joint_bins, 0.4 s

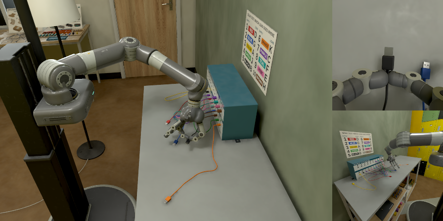R joints -48 88 -73 89 46 84 148, 617 -26 52, -15 -26 -95, -88 47 2, 0, tips 0 -11 159, 30 112 167, 0 9 161, -30 113 166. Torso joints 891. Base. Camera 510 -1015 893, 0 83 -55, 100 -4 -5

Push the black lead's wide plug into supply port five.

120 125 123 126 112 128 122 0 128 128 128 128 128 128 128 128 128 128 128 128 128 128 128 128
